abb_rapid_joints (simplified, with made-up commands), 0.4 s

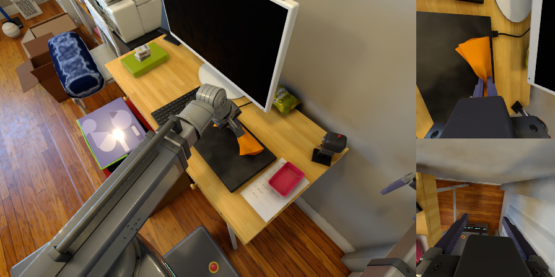R joints 0 124 158 0 -90 0, 732 -171 65, 0 0 -100, 0 -100 0, 80. L joints 19 4 21 9 -69 67, 546 303 84, 39 -2 -92, 92 -3 39, 6. Torso joints 554. Camera 247 7 717, 27 44 -86, 79 -61 -7
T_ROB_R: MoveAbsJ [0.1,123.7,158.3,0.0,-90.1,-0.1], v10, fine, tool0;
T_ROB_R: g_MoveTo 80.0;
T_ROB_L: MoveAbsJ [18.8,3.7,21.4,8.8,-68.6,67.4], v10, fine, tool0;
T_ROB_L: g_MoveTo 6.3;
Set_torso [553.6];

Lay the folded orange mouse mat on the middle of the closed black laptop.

T_ROB_L: MoveAbsJ [18.2,8.9,26.5,4.5,-78.3,69.5], v80, fine, tool0;
T_ROB_L: g_MoveTo 4.1;
